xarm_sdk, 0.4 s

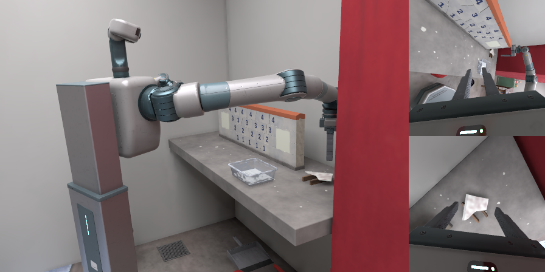R 674 -597 133, 0 0 -100, -95 -32 0, 106. L 672 226 311, 6 -82 -56, 4 -56 83, 30. Base. Camera -675 -1076 592, 72 65 -25, 66 -75 -6
right.set_servo_cartesian([673.7, -597.5, 133.3, -179.9, -0.1, -71.2])
right.set_gripper_position(703)
left.set_servo_cartesian([671.8, 226.1, 310.9, 124.3, 0.3, 4.2])
left.set_gripper_position(199)
base.move(0.0, 0.0, 0.0)

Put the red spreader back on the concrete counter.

finish()
